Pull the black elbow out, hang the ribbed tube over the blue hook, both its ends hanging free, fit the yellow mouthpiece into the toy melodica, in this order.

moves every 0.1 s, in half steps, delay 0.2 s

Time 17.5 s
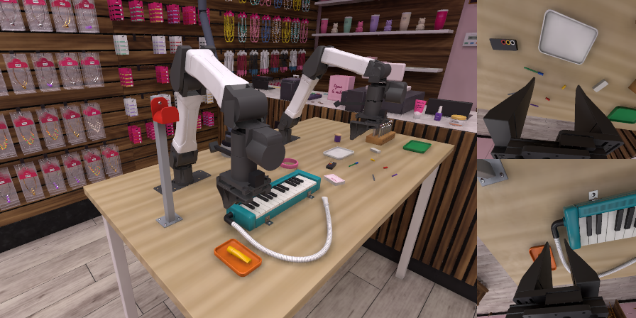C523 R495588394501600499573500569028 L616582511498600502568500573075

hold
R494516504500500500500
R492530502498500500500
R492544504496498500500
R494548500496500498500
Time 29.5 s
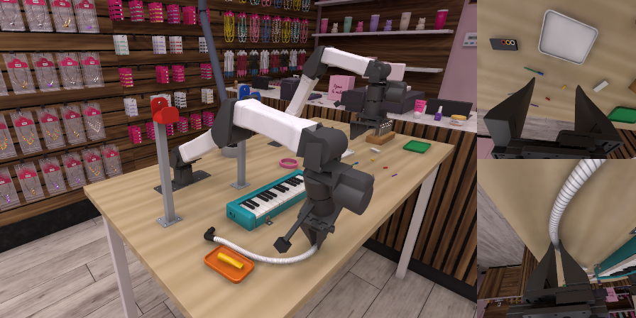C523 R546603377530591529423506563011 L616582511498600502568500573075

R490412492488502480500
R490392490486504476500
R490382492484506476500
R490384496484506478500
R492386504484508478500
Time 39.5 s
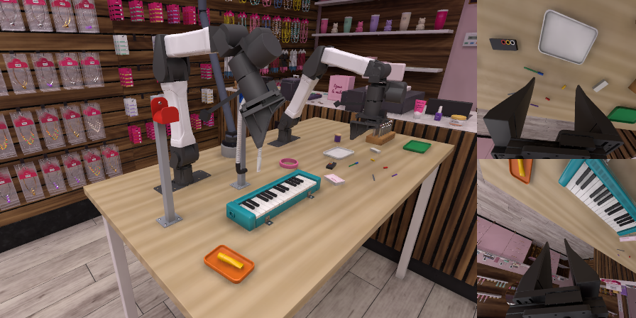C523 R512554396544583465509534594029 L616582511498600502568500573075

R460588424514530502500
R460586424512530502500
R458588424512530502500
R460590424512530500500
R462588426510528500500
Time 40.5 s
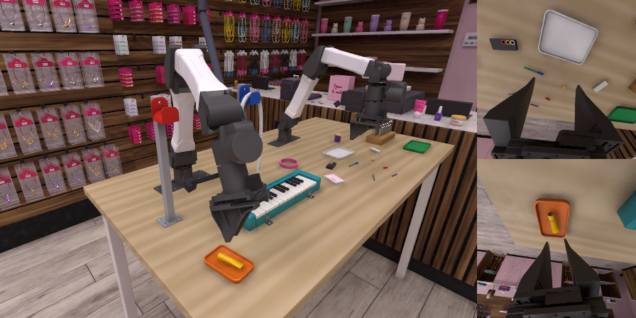C523 R496590364527590465546520586029 L616582511498600502568500573075

hold
R504512494500500498500
R508528492
R508544490500500498500
R508554492
R508552496502500498500
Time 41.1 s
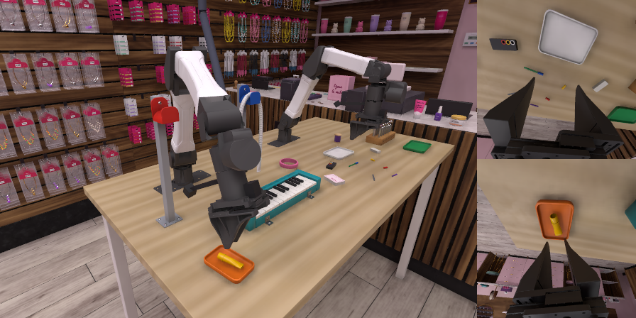C523 R497593363528589464546520586029 L616582511498600502568500573075

R506544500502498498500
R504530500
R504522500
hold
hold
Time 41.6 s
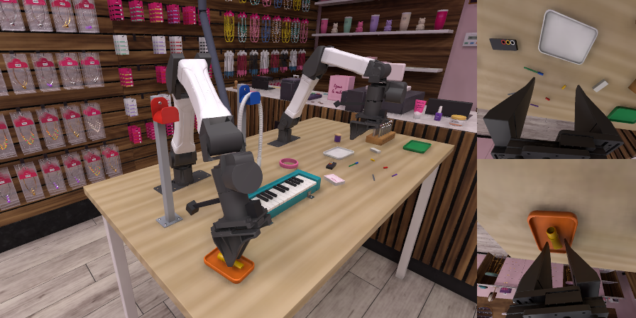C523 R498601361529589464546520586029 L616582511498600502568500573075

hold
R500520506512500500500
R500520504520502498500
R500520506524502498500
R498518506524502498500
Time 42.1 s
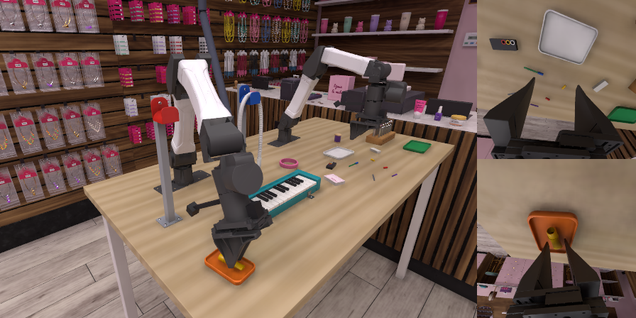C523 R498602360530590467547516587028 L616582511498600502568500573075

hold
hold
R498514508506500500500
hold
hold
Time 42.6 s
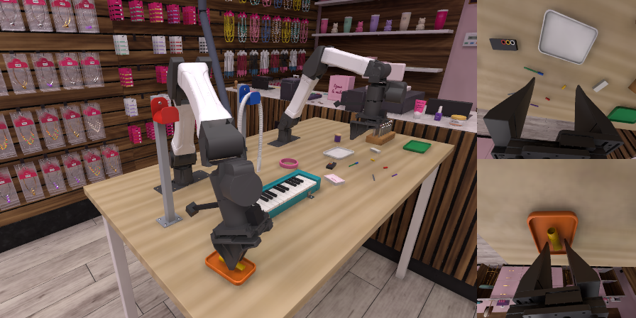C523 R498602360531592474548509588028 L616582511498600502568500573075

R498514508506502500472
hold
hold
hold
hold
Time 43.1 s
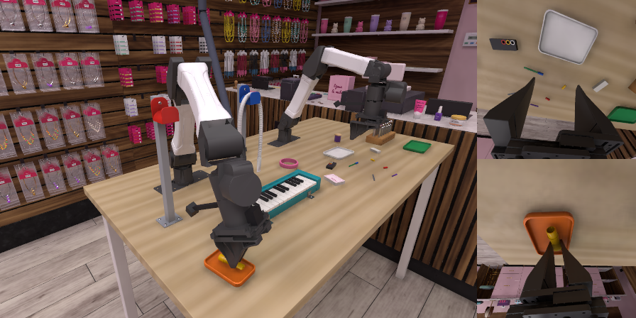C523 R498602360531592474548508587015 L616582511498600502568500573075

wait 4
R498504508
R498490510506502502500
R498470514502516506500
R500450518498534510500
R502444524492548508500
R500448526490556504500
R494460528490562500500
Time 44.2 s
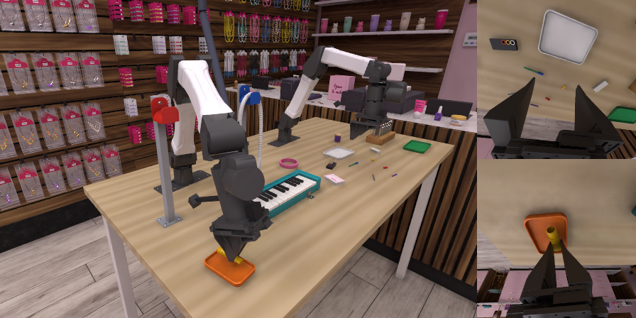C523 R498597364523593472559509580015 L616582511498600502568500573075

R488472530492562496500
R482486530492562494500
R478494528492562492500
R476496526492562492500
R476498526492562492500
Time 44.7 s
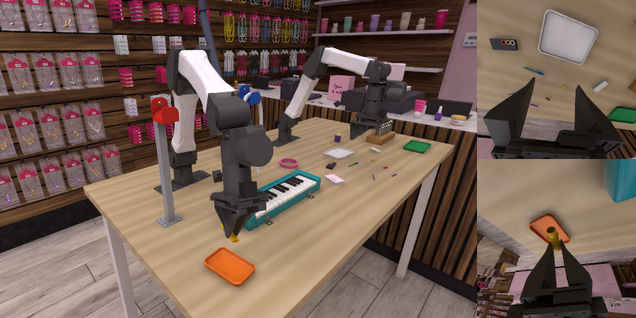C523 R496590370506591458590513541015 L616582511498600502568500573075

R478496526490562492500
R478498526488562492500
R478498530488562492500
R478500534488562494500
R482502540490562492500
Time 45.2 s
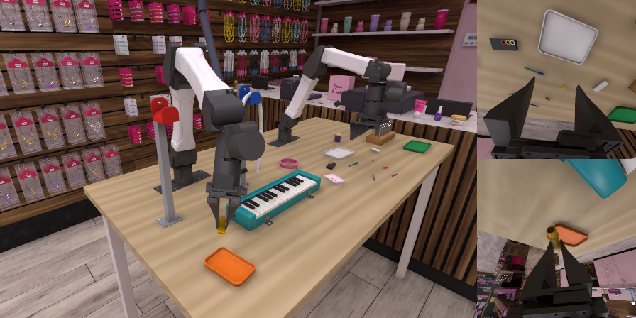C523 R490590376489588453599507490015 L616582511498600502568500573075

R484508542490560490500
R482518544492560486500
R482528542496558482500
R486530536500548482500
R494526526502534484500
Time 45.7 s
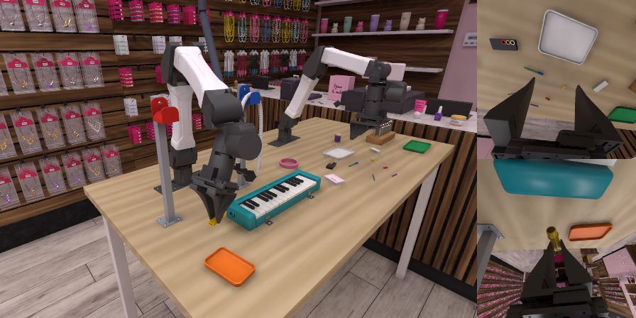C523 R486593385474586457582497443015 L616582511498600502568500573075

R496514514
R496506506500508496500
hold
hold
R504504504502502496500
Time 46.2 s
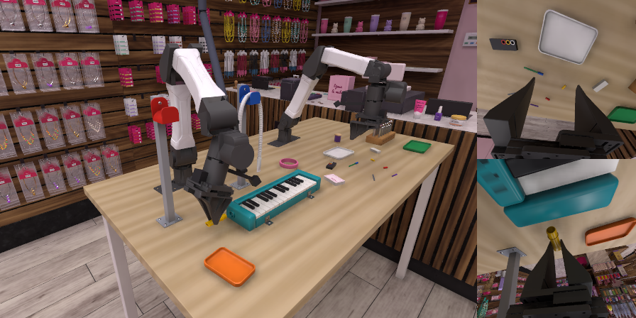C523 R484597390473589463569491428015 L616582511498600502568500573075

R508510510504502494500
R510512514
R510512516502504496500
R510510516
R508506510
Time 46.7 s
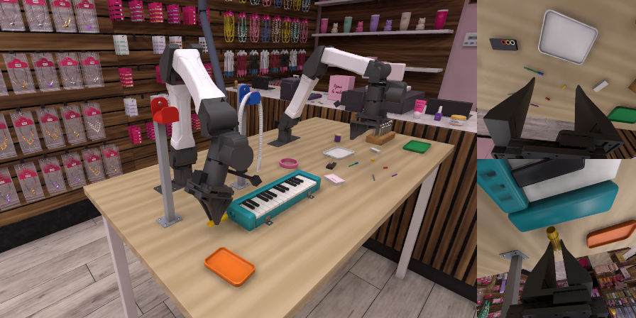C523 R486599392475590465568491427015 L616582511498600502568500573075

R506502506500502500500
hold
hold
hold
R502502500506508488500
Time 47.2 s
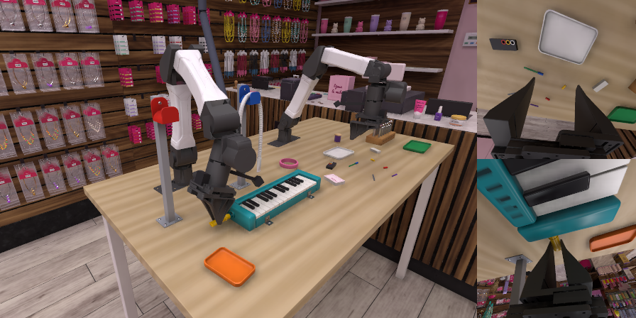C523 R487600394474591466567491426015 L616582511498600502568500573075

R504504502512514476500
R506504504512510478500
R506502504506502490500
hold
R500500500
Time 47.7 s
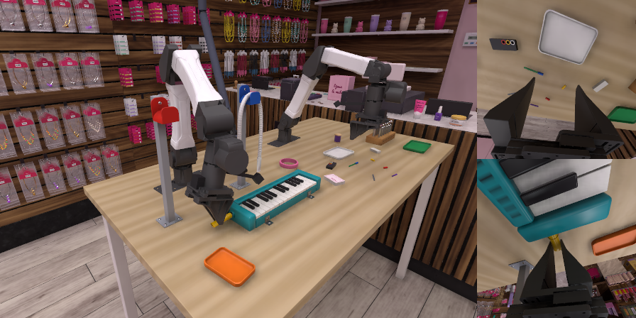C523 R488600395483595473562489422015 L616582511498600502568500573075

hold
hold
R504500502498498502500
R506500502498496504500
R508500504498494504500
R508500504500494500500
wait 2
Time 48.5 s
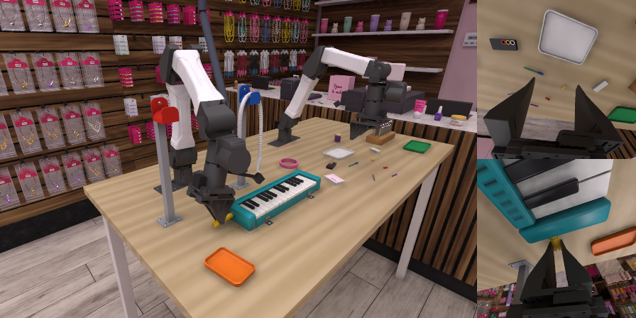C523 R488600395482594471564489424015 L616582511498600502568500573075

R520502516502490504500
R534502530504482506500
R548506546512480498500
R558510562522482484500
R572512578530482476500
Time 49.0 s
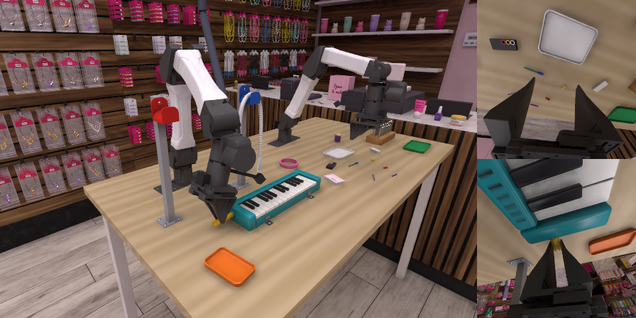C523 R490600396478592468568491427015 L616582511498600502568500573075

R587514599538478468500
R601512619548474462500
R615512639556472454500
R625508657564470448500
R631504667572468444500
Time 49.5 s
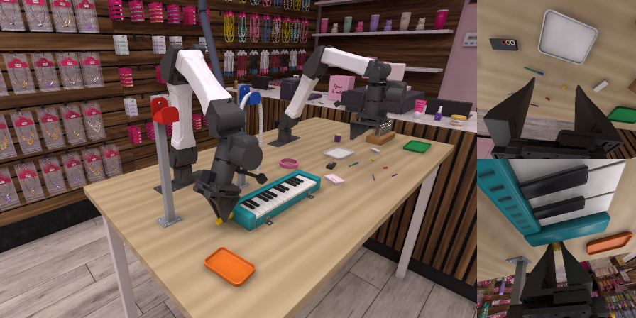C523 R492600397478592468570492429015 L616582511498600502568500573075

R631504671572466442500
R627504663570468444500
R605508633560476452500
R587510601548480460500
R566510572536486470500
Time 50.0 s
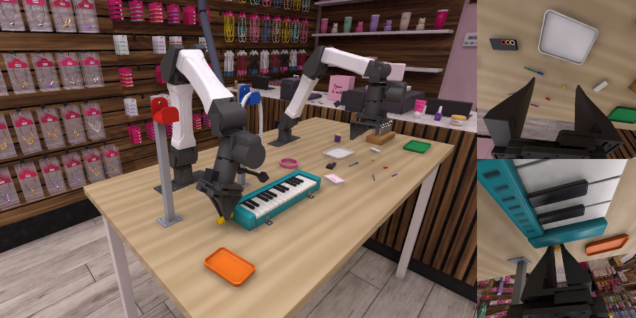C523 R491599396476591466570492429014 L616582511498600502568500573075

R542510546524492478500
R518506520512498488500
R496500496502504498500
R482498482494508504500
R474494472490510508500
R474494472490510508500
R478494474
R488498484494506504500
R498500494498502500500
R498500496498502498500
hold
hold
R498500494498502500520
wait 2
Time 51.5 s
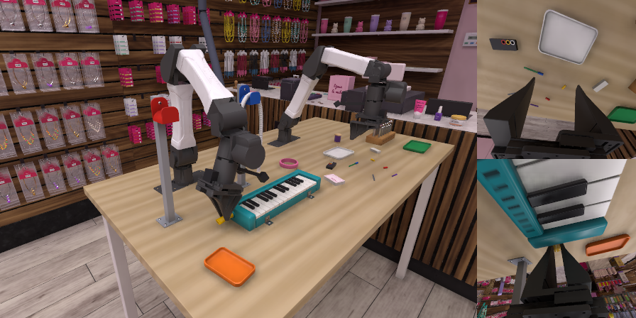C523 R491599397477591467569492429014 L616582511498600502568500573075

R498500494
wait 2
R498498496
R498490494
R496476492
R500454488
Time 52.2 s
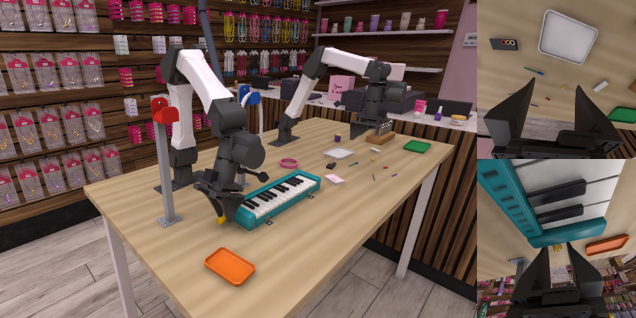C523 R491599397477591467569492428034 L616582511498600502568500573075

R506434480
R516420462
R524416450496500498500
R526430450
R522448460
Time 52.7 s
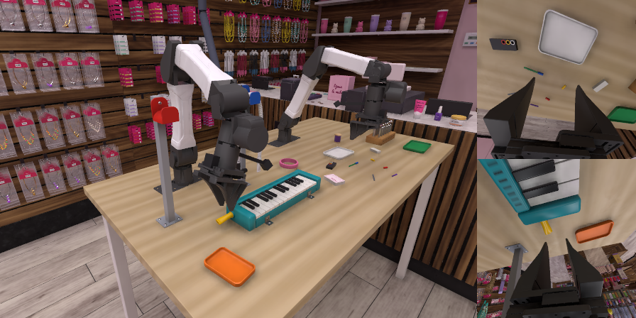C523 R494584390478591465569489428034 L616582511498600502568500573075

R512470476
hold
hold
hold
hold
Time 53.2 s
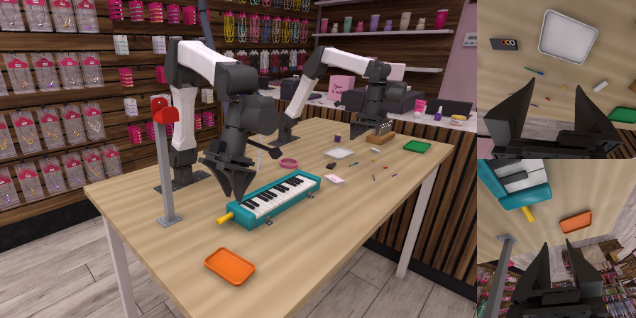C523 R497577385477591465569489428034 L616582511498600502568500573075

hold
hold
hold
hold
hold
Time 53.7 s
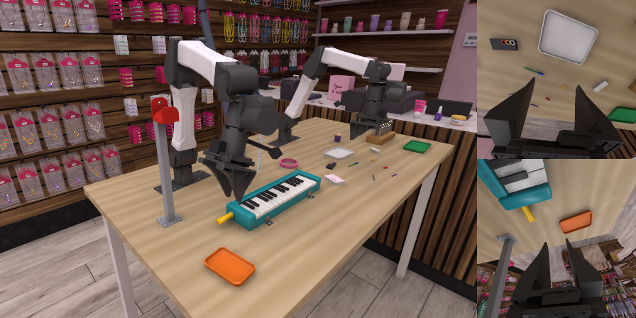C523 R497577385478591465569489428034 L616582511498600502568500573075

hold
hold
hold
hold
hold
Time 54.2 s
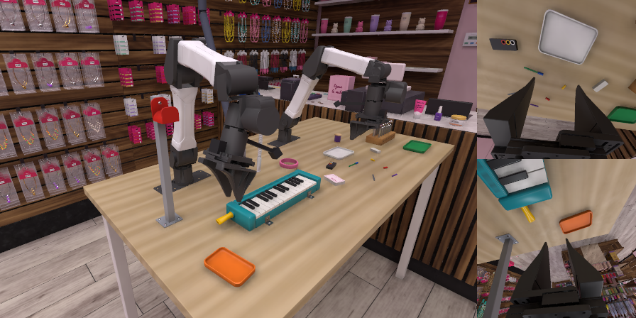C523 R497577385478591465569489428034 L616582511498600502568500573075

done
